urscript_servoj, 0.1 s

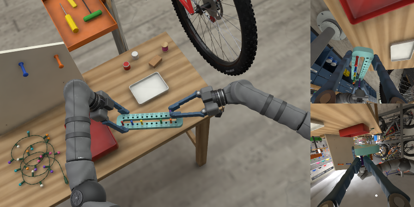R joints 52 18 -59 73 136 -51 120, 609 131 171, 8 98 -17, -100 8 0, 7. L joints 72 38 -56 53 135 -125 133, 640 317 149, -11 -42 -90, 97 -25 0, 58. Camera 67 217 1245, 48 -3 -87, -25 -96 -11
servoj([0.9162, 0.3087, -1.0295, 1.2714, 2.3724, -0.8918, 2.0908]) # right
rq_move(241) # right
servoj([1.2545, 0.6589, -0.9798, 0.9234, 2.3475, -2.1745, 2.3136]) # left
rq_move(135) # left

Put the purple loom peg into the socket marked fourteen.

rq_move(222) # right
servoj([1.2547, 0.6587, -0.9783, 0.9195, 2.3529, -2.1758, 2.3117]) # left
rq_move(154) # left
